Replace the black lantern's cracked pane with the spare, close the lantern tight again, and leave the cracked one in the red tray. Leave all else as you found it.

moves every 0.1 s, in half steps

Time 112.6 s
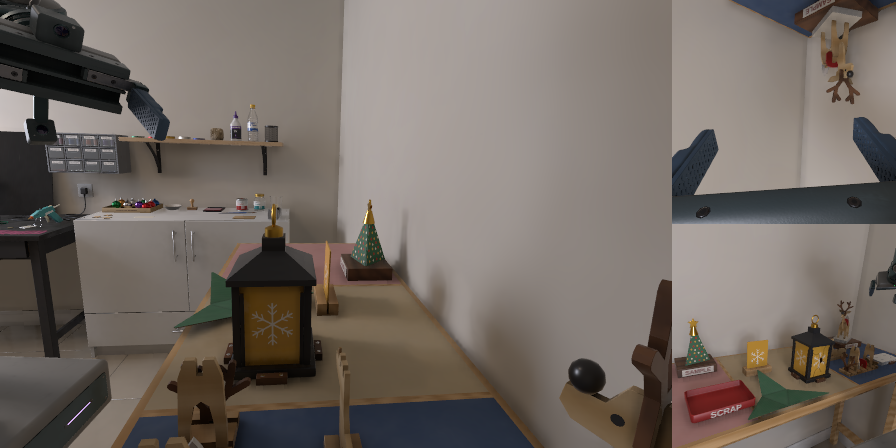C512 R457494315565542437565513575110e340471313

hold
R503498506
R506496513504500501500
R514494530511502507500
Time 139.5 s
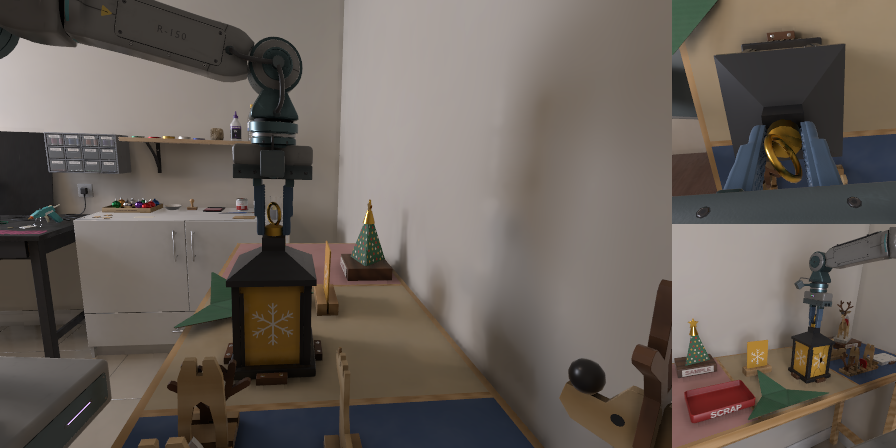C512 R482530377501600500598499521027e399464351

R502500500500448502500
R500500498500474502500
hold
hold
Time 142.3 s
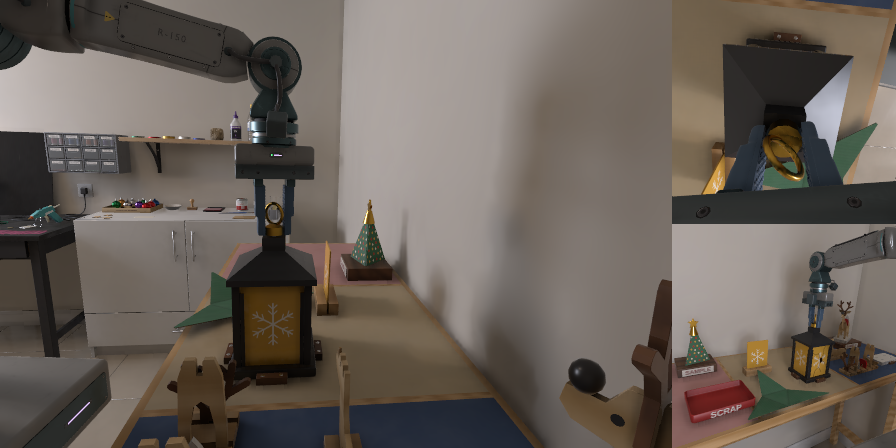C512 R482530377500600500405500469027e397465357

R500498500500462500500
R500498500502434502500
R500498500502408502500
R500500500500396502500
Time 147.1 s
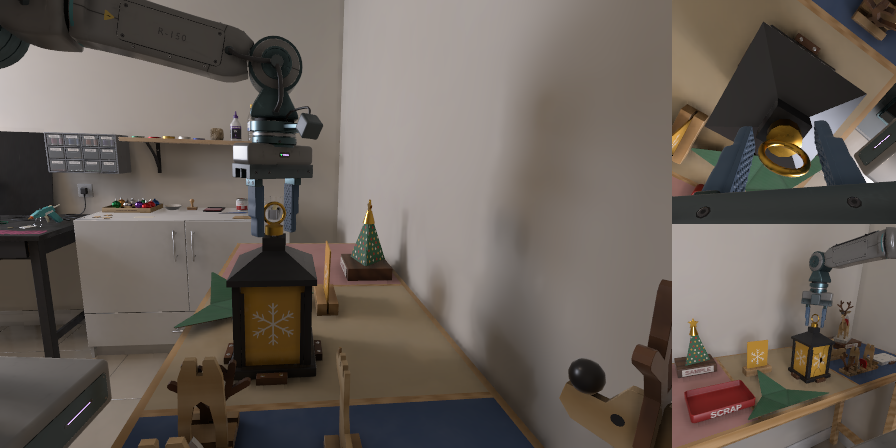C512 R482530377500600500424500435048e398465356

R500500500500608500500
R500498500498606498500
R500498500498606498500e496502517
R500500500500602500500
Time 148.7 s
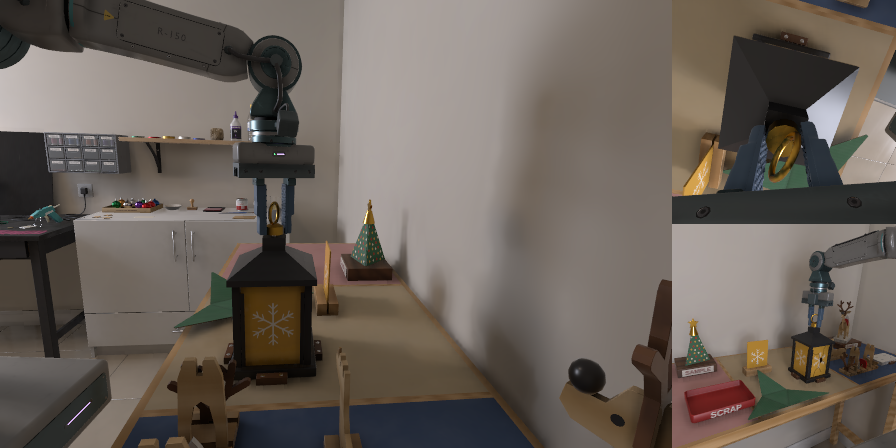C512 R482530377500600500415500447027e397465356

R500500500500390502500
R500500500500390502500
R500500500500390502500
R500500500500392502500e500500500
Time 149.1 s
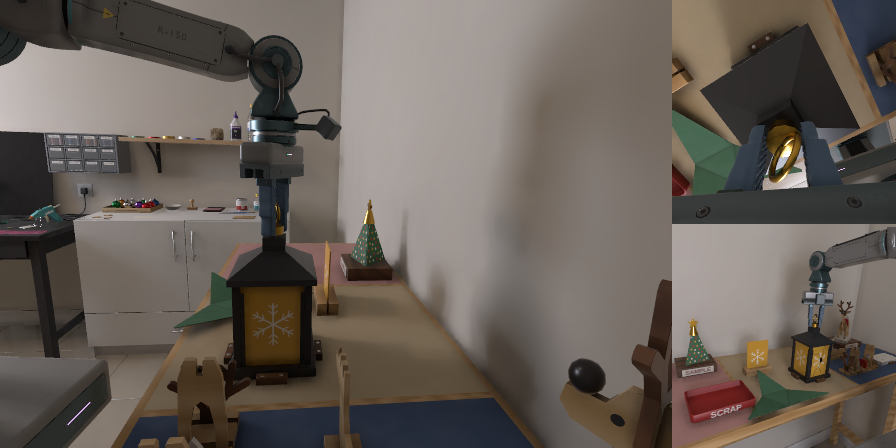C512 R482530377500600500479500402027e398465354

R500502500500392502500
R500502500500390502500
R500502500502390502500
R500502500502390502500
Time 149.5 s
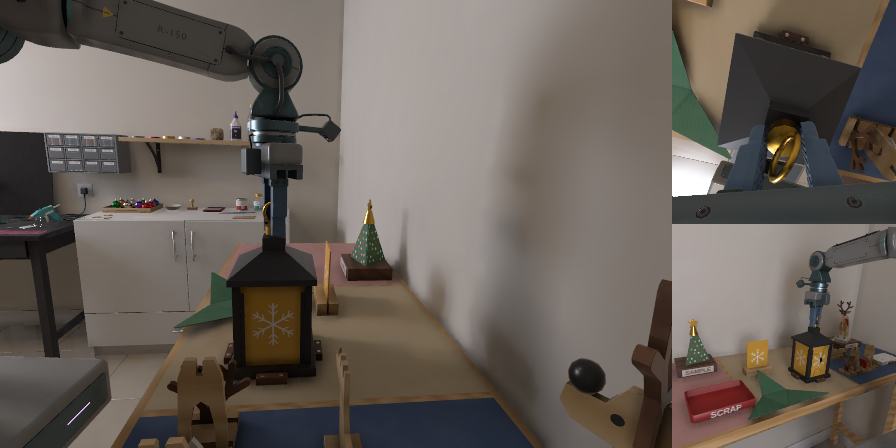C512 R482530377500600500555500416027e398465353

R500502500502390502500
R500502500500392502500
R500502500500392502500
R500502500502390502500
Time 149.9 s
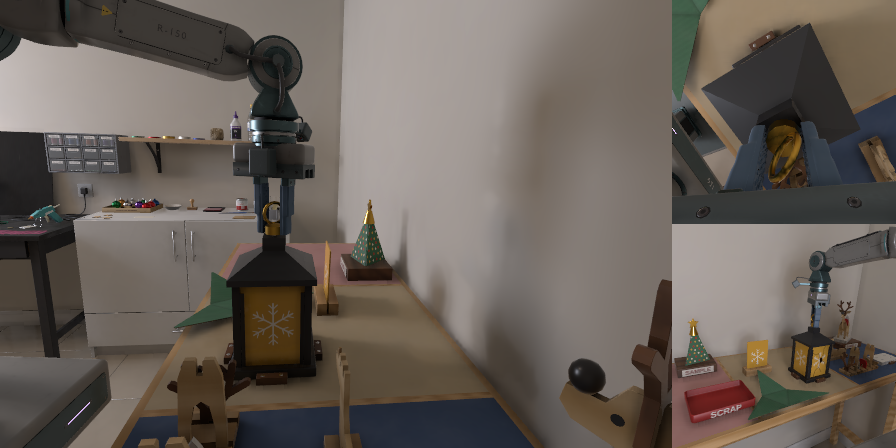C512 R482530377501600500596499471027e399464352

R500502500502390502500
R500502500500390502500
R500502500500390502500
R500502500500390502500e502500504
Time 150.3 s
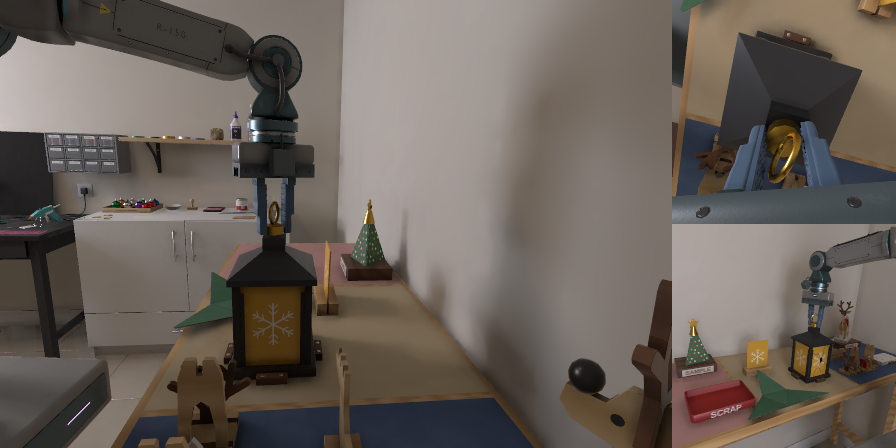C512 R482530377501600500588499548027e399464350

R500502500500392502500
R500502500500396502500
R500502498500418502500
R500502500500446500500
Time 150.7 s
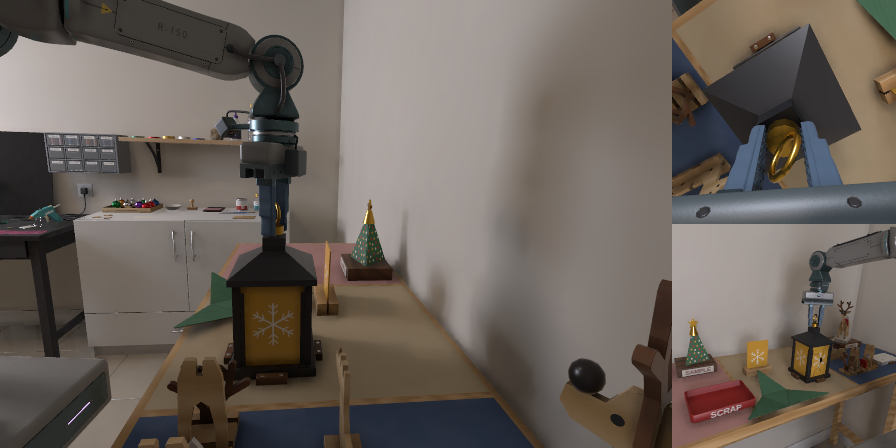C512 R482530377500600500525500597027e399464350

R500498500500474500500
R500494500
R500492500
R500492500500500500500
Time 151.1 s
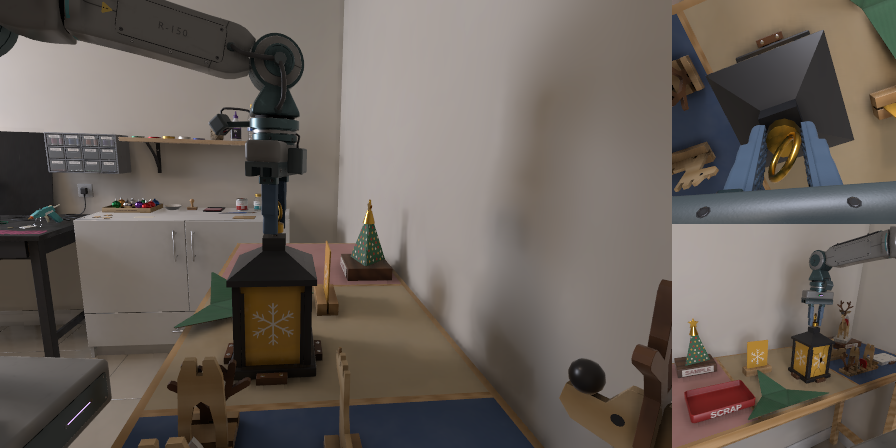C512 R482529377500600500514500599027e399464350

hold
hold
R500498500
hold
hold
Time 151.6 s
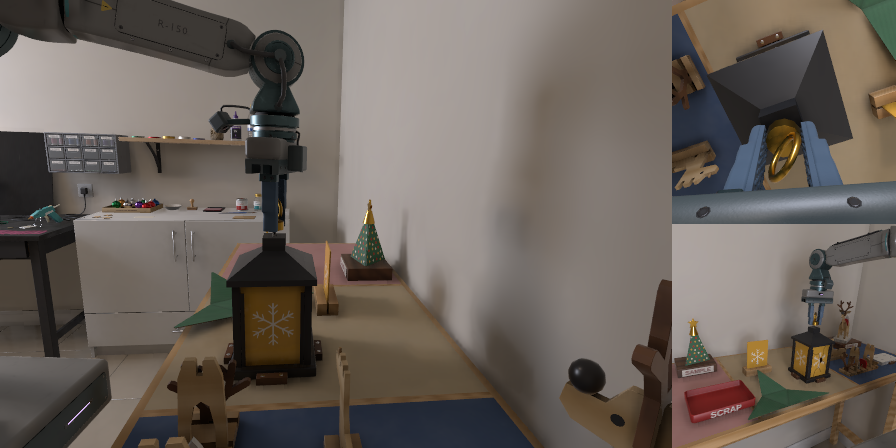C512 R482528377500600500513500599027e399464350

R500494500
R502486498
R512472497500504500500
R525466493500510500500
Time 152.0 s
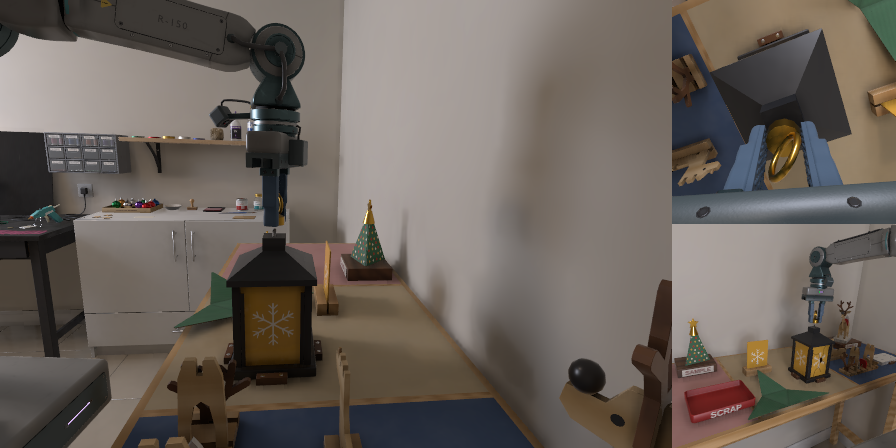C512 R483525377500600500514500599027e400464350

R547472488500522500500
R566484482500534500500
R584508477500548500500
R592532476500556500500
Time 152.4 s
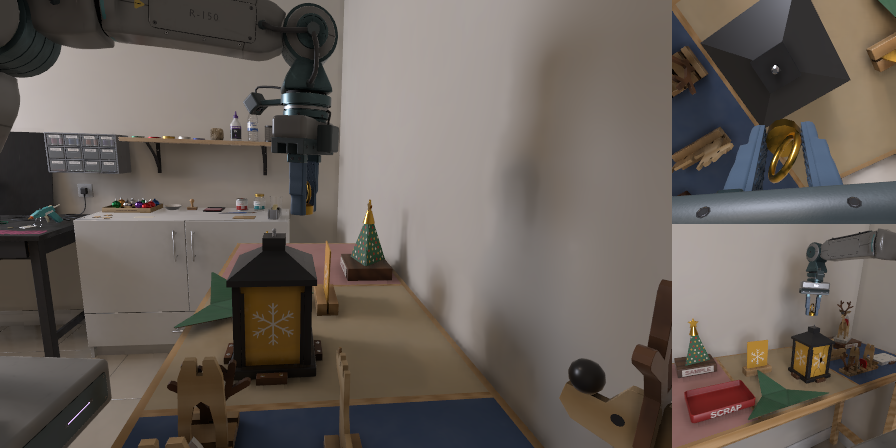C512 R496522373500600500537500593027e411469354

R591552474500562500500
R588562475500564498500
R582572476498566498500e573552523
R578578478498566498500e571556523
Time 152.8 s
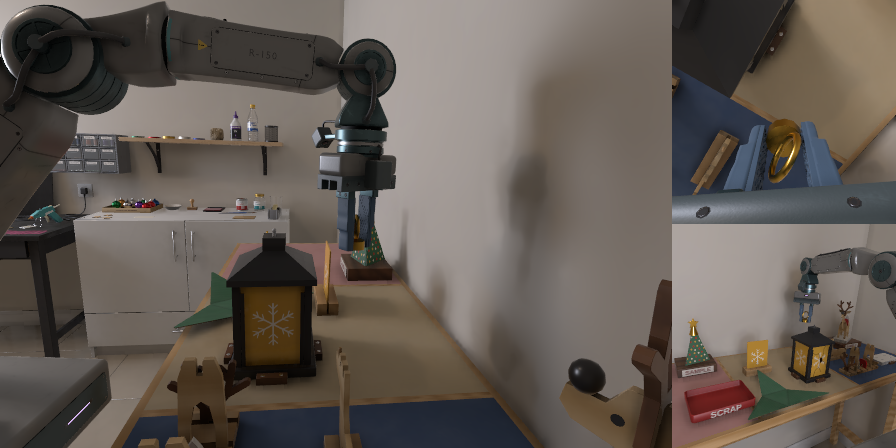C512 R513532369500600500571500571027e428479358

R572584483500564498500e567556518
R564588482500564498500e560556513
R554594483500562500500e554554511
R545596486500556500500e546550512
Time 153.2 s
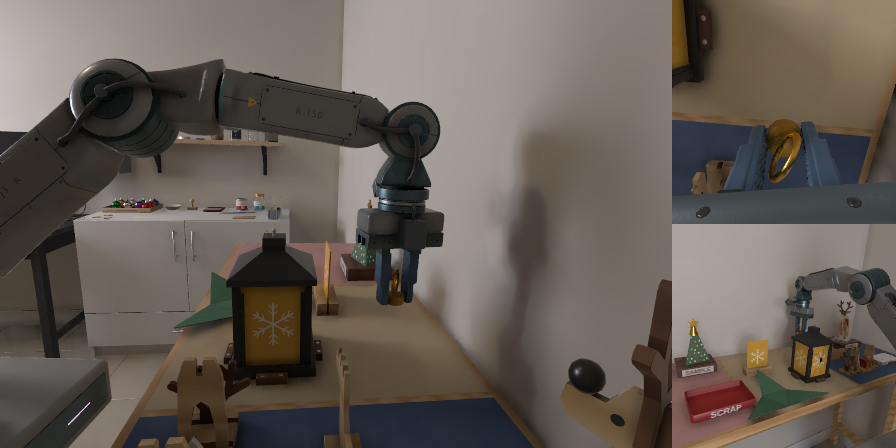C512 R529553364500600500597500525027e441491362

R533588490500544498500
R521574493500534498500
R512552497500520500500
R506532497500510500500
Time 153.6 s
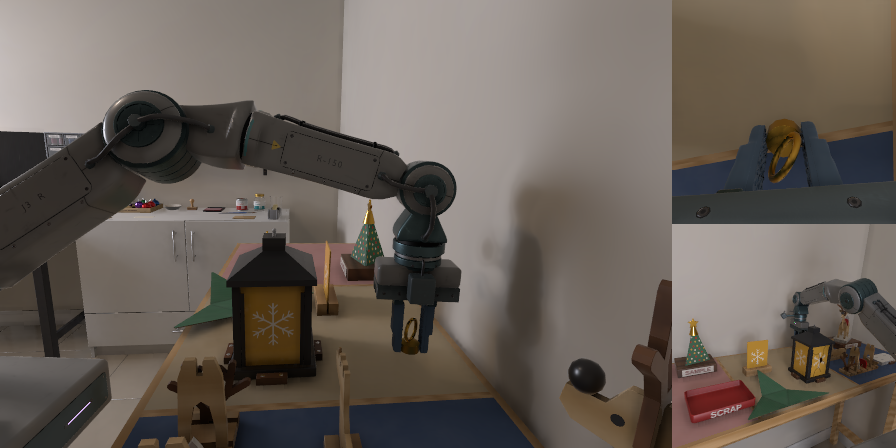C512 R534568363500600500600500500027e447498363

R502514498
R500504500
hold
hold
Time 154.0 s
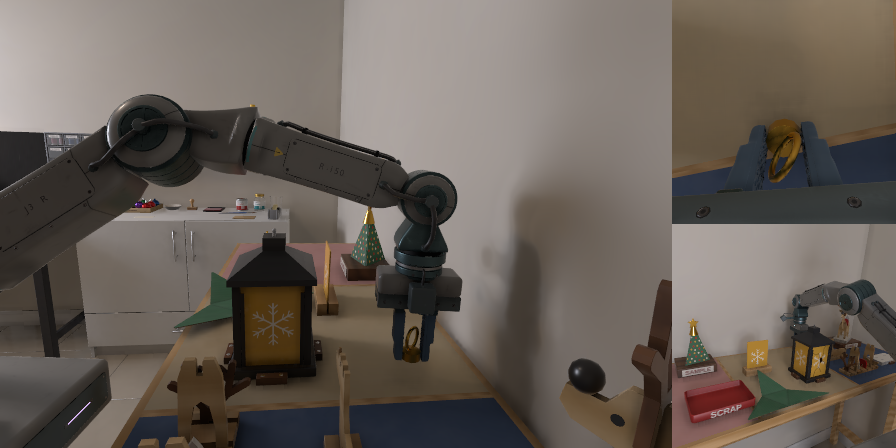C512 R535571363500600500600500498027e448499363

R498506500
R498514500
R500526500
R500534500
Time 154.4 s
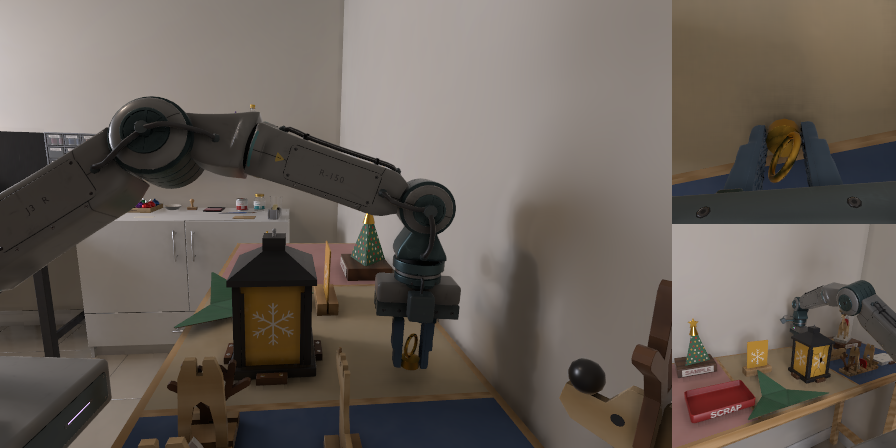C512 R535574363500600500600500498027e448500364

R500538498
R500532498
R500522500
R500510500
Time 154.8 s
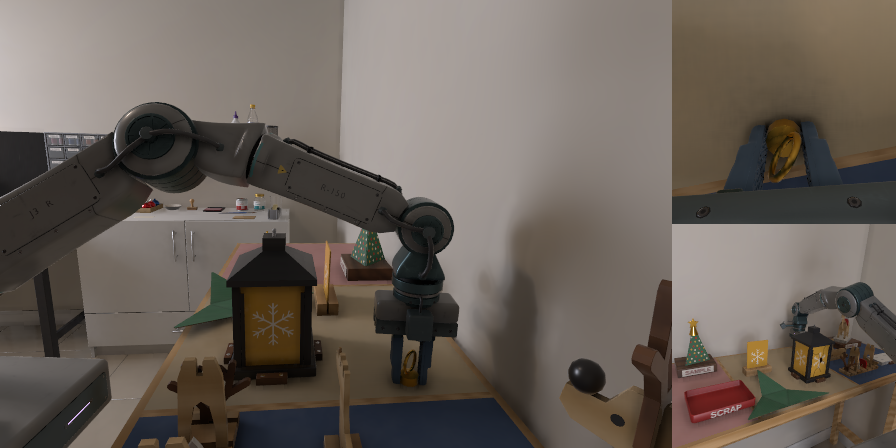C512 R535581363500600500600500498027e449501364

hold
hold
hold
R500502500500500502521
R500500500
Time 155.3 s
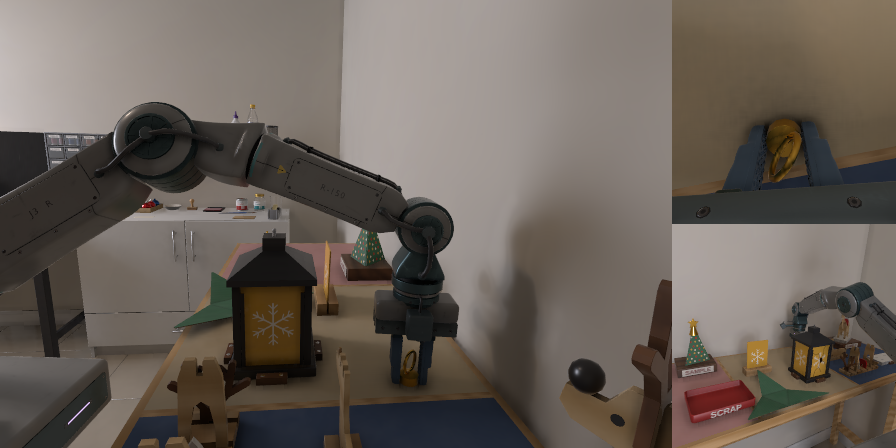C512 R535581363500600500600500498044e449501364

hold
hold
R500500500
R500492500
R500480500
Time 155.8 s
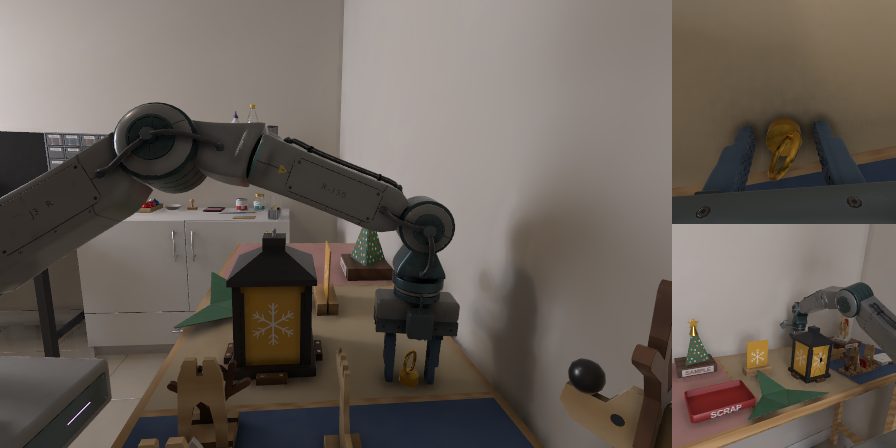C512 R535580363500600500600500498048e449501364

R500458500500502498500
R498438500500504498500
R494416503499512496500
R490400503501522492512e464460505
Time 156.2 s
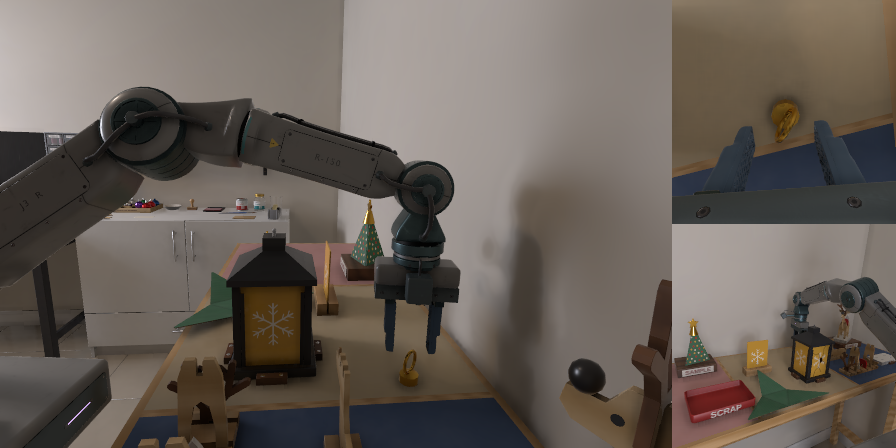C512 R534566363502600500600498491048e446497363

R481390506502534486500e446446507
R471390508506544483500e432438507
R461394509508550481500
R451400510509554479500
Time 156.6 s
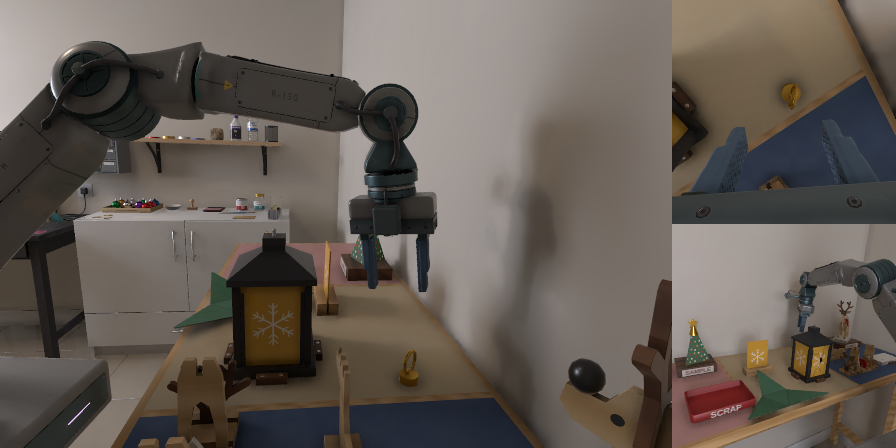C512 R527543365516599502590486459060e433484364

R437408514513556478500
R425416516515556478500
R418426519518556480500
R410436522520556479500
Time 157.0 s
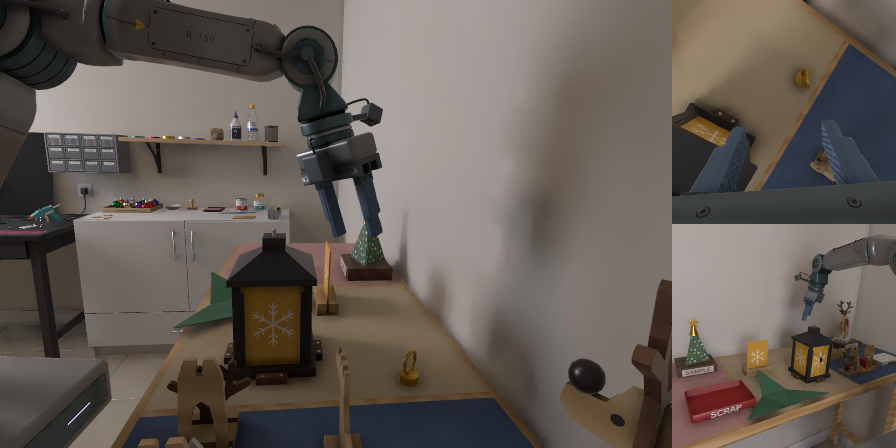C512 R511526368533594504564481425060e408469361

R404448520522554481500
R400462521524552481500
R400482523526550483500
R404500524526546485500
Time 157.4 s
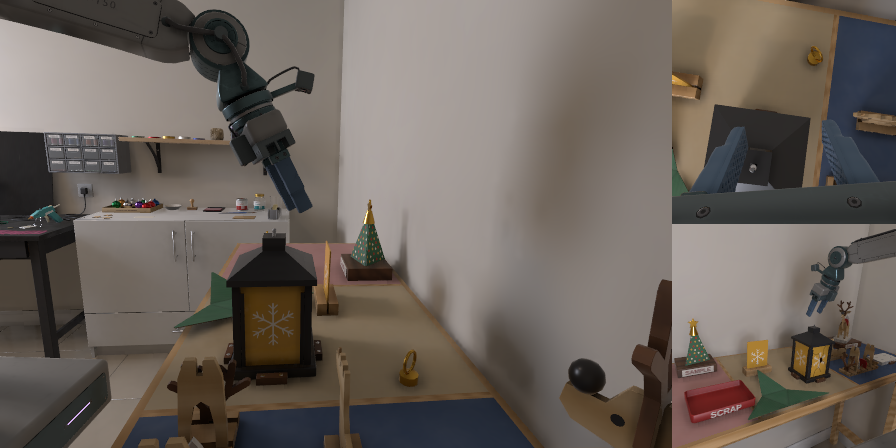C512 R490520373547588506530491405060e384461340

R420516520521536487500
R438528518515526490500
R461530513511518495500
R481524506
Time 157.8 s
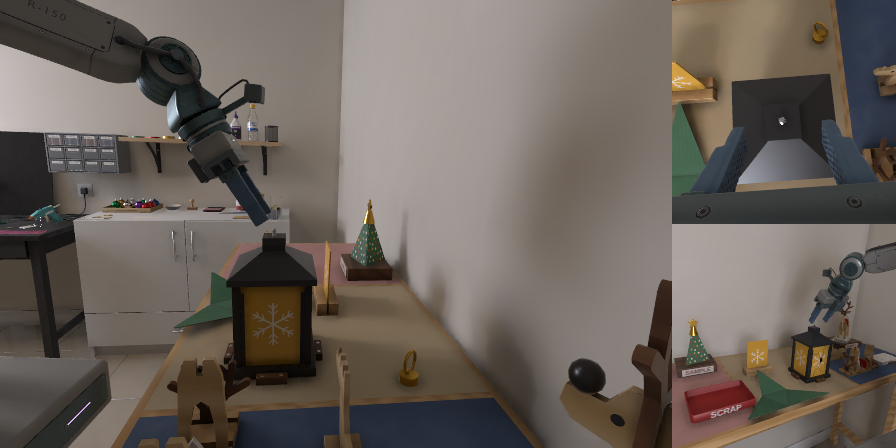C512 R479525376554584506512500401060e375462325

R494514503
hold
hold
hold
R502504500
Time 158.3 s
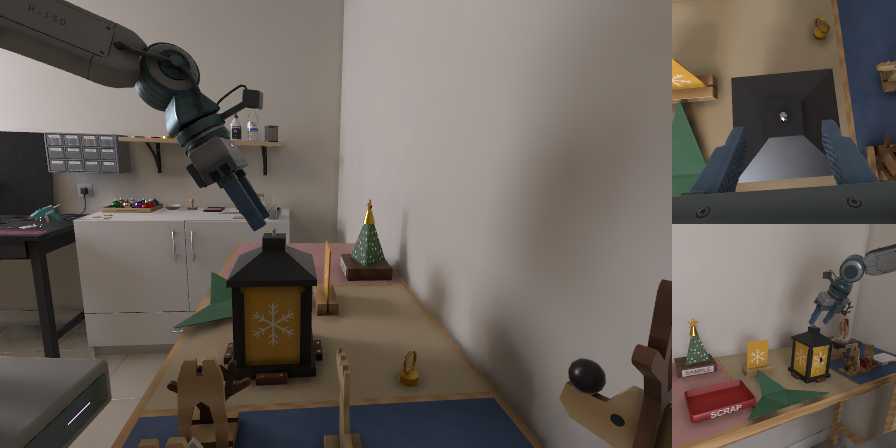C512 R478526376554584507512500401060e375462325

R504508499500502500500
R510514501
R514518502
R516524502
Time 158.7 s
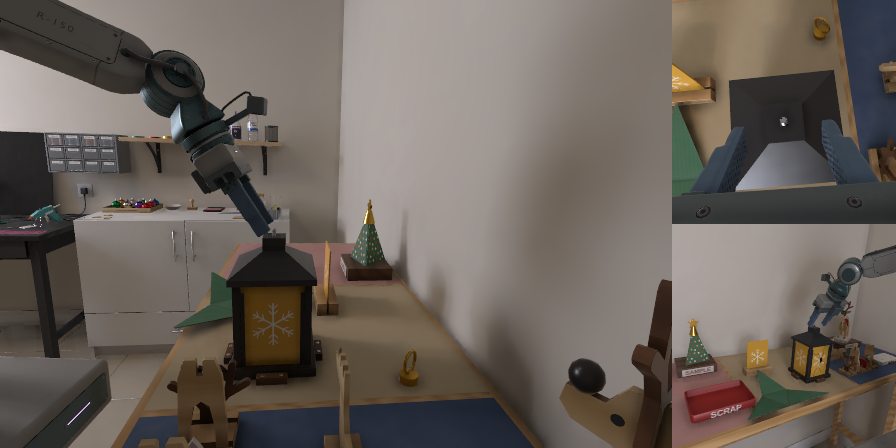C512 R480529377554584506511500401060e376461327

R516524500
R514522500
R512516500
R508510499
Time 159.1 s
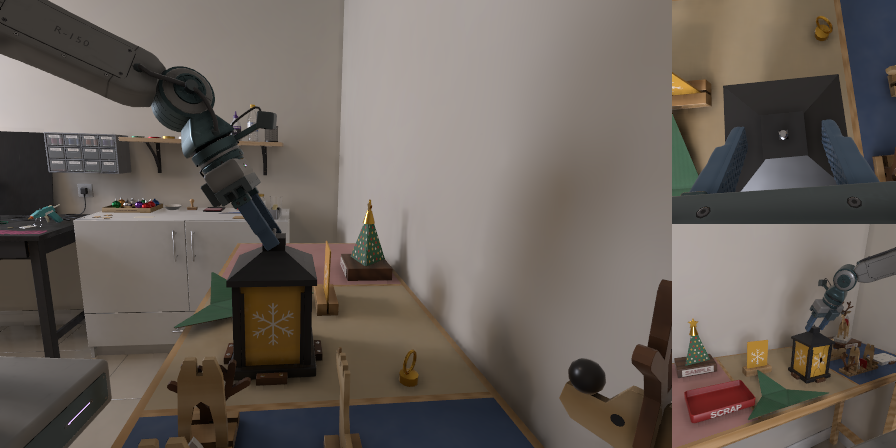C512 R483533377554584506512500401060e378461331

R504504499
R500502500
hold
R500500500500500500460
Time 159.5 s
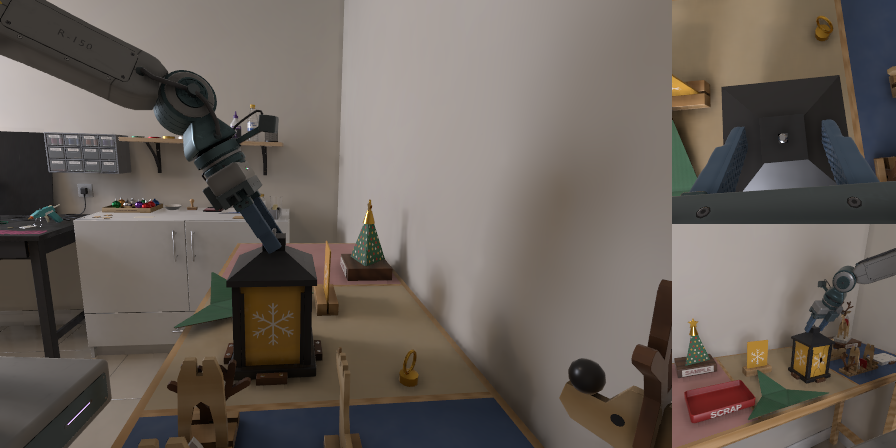C512 R484534377554584506512500401060e379461332

R500498500500500500460
R500500500500500500460
R500500500500500500490
R500500500500500500490
R500500500500500500490
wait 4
R500496500
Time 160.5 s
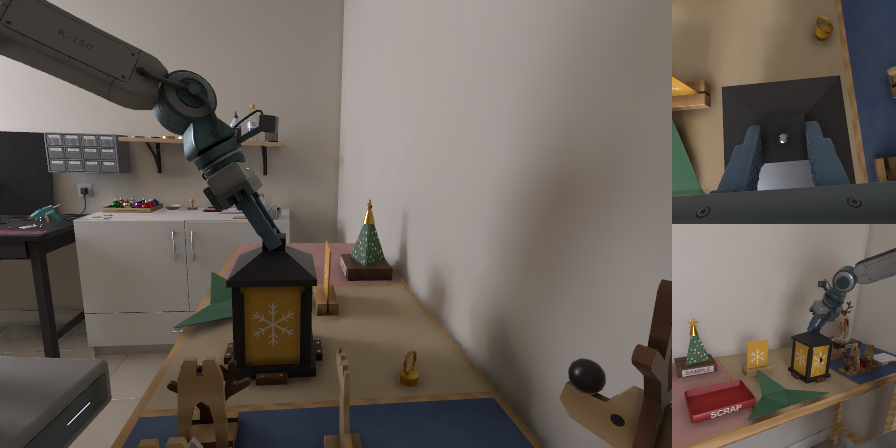C512 R484534377554584506512500401033e379461332

R500490500
R500476500
R500462500
R500442500
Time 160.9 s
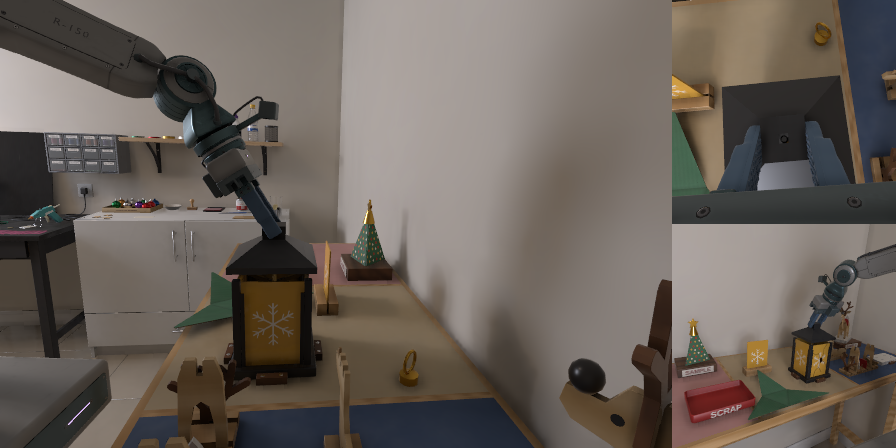C512 R484528377554584506512500401033e378461331

R504426501
R513418506
R528420513500502498500
R551440524500506498500
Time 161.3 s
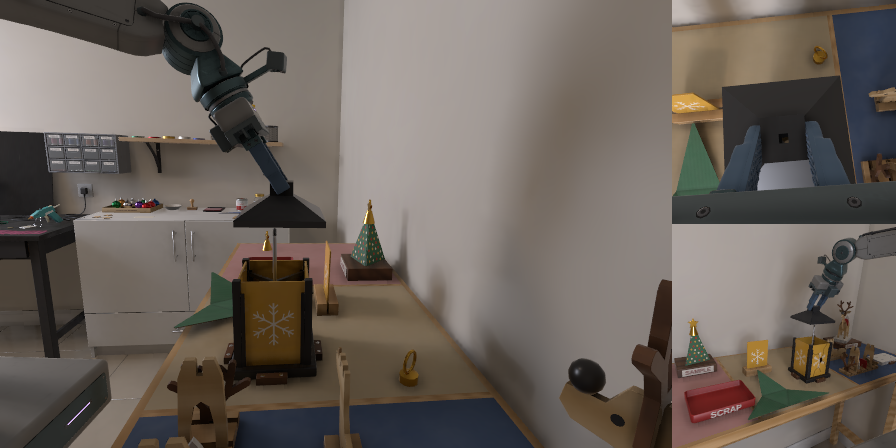C512 R487512379554584506511500401033e378461332

R572464531500508500500
R590498539500508500500
R596526540500510500500e567520613
R594550539500512498500e570528608
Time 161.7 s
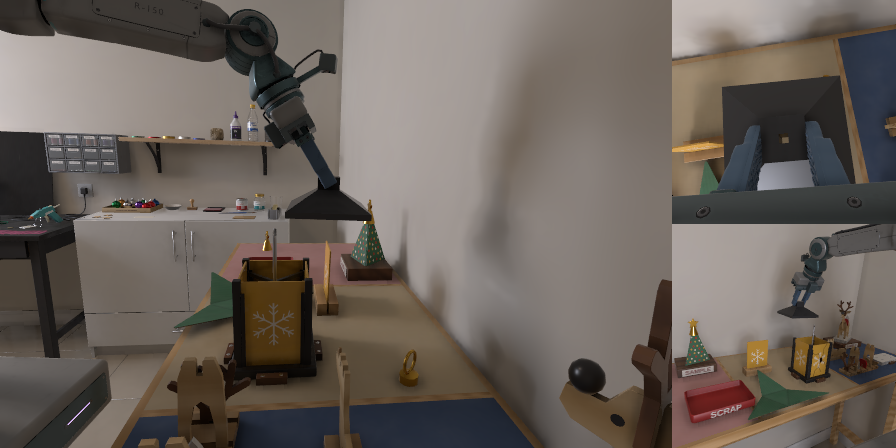C512 R506513387553585502503500400033e390463353

R589564537500512498500e571536596
R580580530500512498500
R572590527502510498500
R560598525500510498500
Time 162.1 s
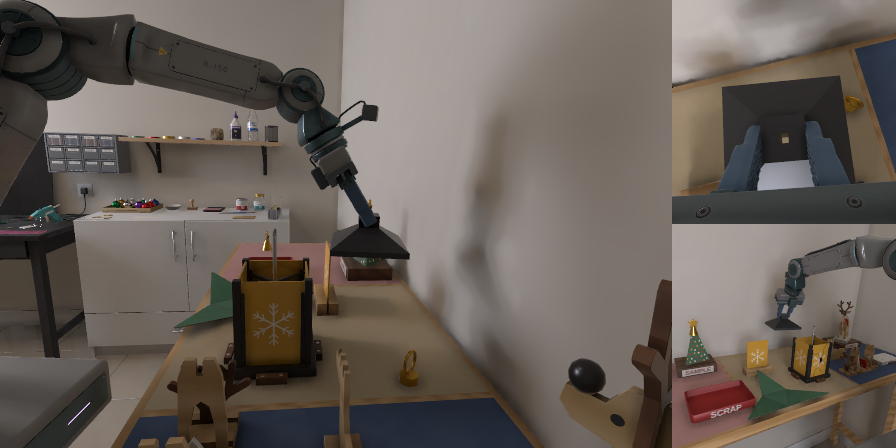C512 R522530394554584498495500400033e405471371

R551602520500512500500
R540610515500512500500
R530612510500510498500
R517602506502508498500
